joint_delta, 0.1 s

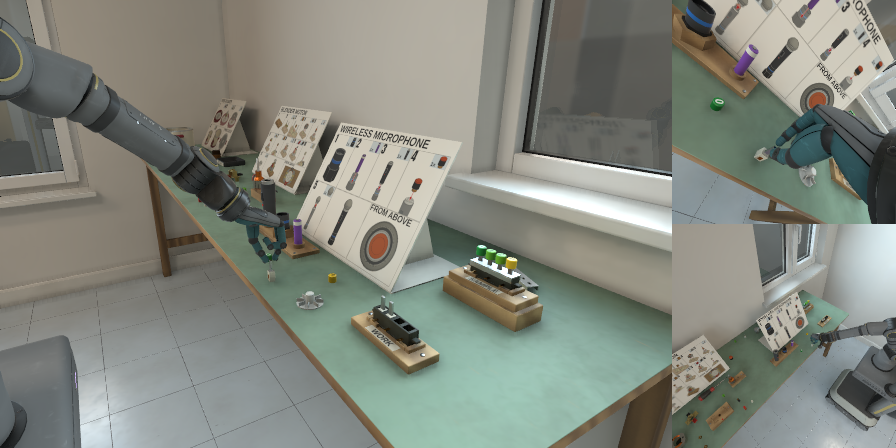R joints -49 25 -20 105 -44 27 79, 516 206 52, 6 -1 -100, 98 -18 7, 0, tips 13 31 104, 13 50 105, 6 37 62. Torso joints 434. Base. Camera 237 -501 379, 49 81 -33, 85 -52 -1

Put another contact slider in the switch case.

R494509494504492490515500t500504500i500496500m500500499 B500500500
